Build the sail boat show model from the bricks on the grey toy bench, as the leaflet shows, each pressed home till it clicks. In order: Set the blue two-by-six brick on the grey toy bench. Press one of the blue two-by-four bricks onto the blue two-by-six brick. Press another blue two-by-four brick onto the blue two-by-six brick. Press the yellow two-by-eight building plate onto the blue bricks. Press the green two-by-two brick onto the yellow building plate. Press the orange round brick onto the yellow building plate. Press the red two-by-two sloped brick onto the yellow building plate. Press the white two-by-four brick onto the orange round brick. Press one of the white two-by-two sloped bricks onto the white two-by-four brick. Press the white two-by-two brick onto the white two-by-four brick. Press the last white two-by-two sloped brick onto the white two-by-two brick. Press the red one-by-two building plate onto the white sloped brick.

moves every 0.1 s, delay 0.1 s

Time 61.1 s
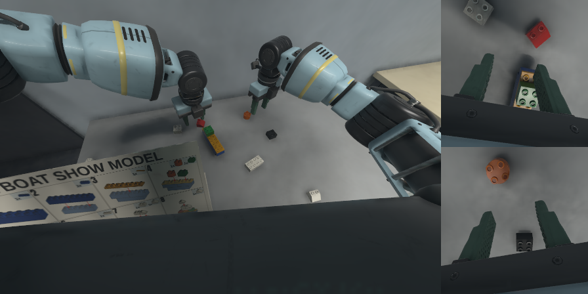C558 R538613363500600499579500562050e584562302 L471607346489598519588500548050e420524294 E496558

R488509511501495500500 L447507523491500495500
R494509504 L452508520490500495500
R498505502 L458506517492500495500
R500502500 L468504513494500496500e493512499
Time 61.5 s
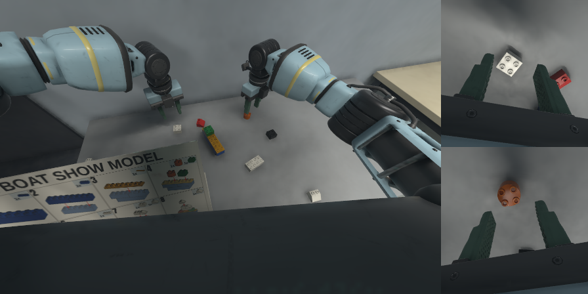C558 R535617366500600500576500565050e579562303 L450610355497600505588500548050e409533292 E496558

L477503509495500498500e499508500
L487501506497500499500e501504500
R501501500 L494501503
L498499502
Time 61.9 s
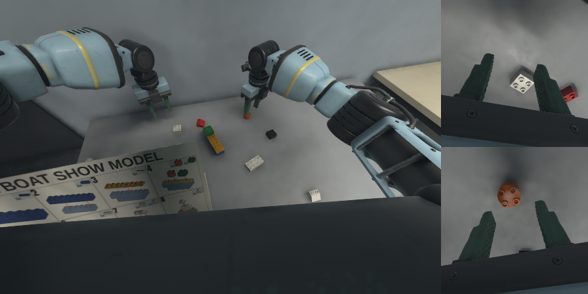C558 R535617366500600500576500565050e579563303 L443612358500600500588500548050e409536293 E496558

L499500500500500500500
hold
hold
R494509503500499500500
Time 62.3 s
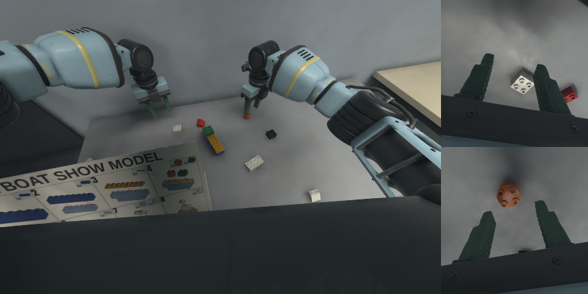C558 R535617366500600500576500565050e579563303 L443612358500600500588500548050e409536293 E496558

R489518505
R491523503500499500500
R497523501
R500517500
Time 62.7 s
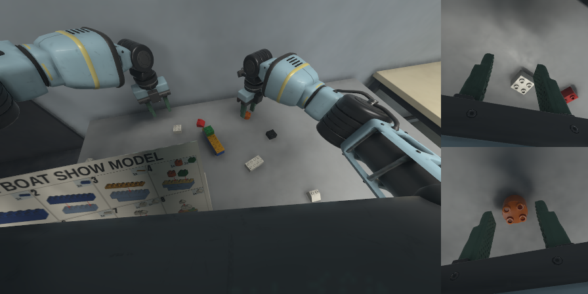C558 R532626368500600500575500566050e573566303 L443612358500600500588500548050e409536293 E496558

R501508501
R500503501
hold
hold
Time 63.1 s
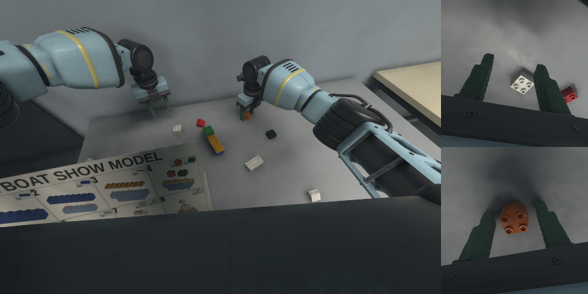C558 R532628368500600500575500566050e572567302 L443611358500600500588500548050e409536293 E496558

R500500499500500500460
R500500500500500500460
R500500500500500500460
R500500500500500500469
hold
